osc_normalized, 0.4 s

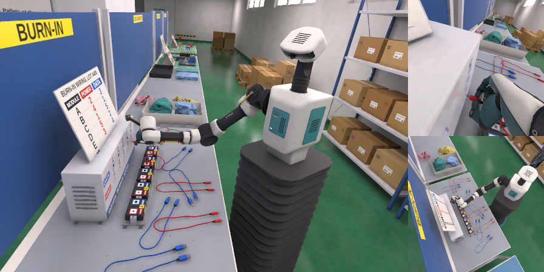R 466 -606 945, 34 -24 -91, -58 -82 0, 0, tips 18 35 106, 19 56 108, 7 45 62, -10 43 55, -22 42 51. Base. Camera 856 581 1619, -52 -73 -44, -83 55 8

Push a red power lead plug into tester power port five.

[0.026, -0.017, 0.002, 0.000, 0.000, 0.000, 1.00, 0.000, 0.000, 0.000, 0.000, 0.000, 0.000, 0.000, 0.000, 0.000, 0.000, 0.000, 0.000, 0.000, 0.000, 0.000, 0.000, 0.000, 0.000]
